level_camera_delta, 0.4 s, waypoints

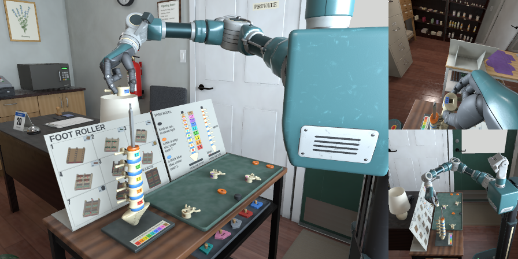R -198 95 769, 27 90 -35, -77 -1 -63, 20, tips 15 23 124, 16 70 125, 6 45 62, -10 43 56, -22 42 51. Base. Camera 522, 0 27 96, 100 1 0

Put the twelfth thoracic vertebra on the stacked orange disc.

R521507477495503496485t501514497i501488497m500500500r500500500l500500500 B500500500
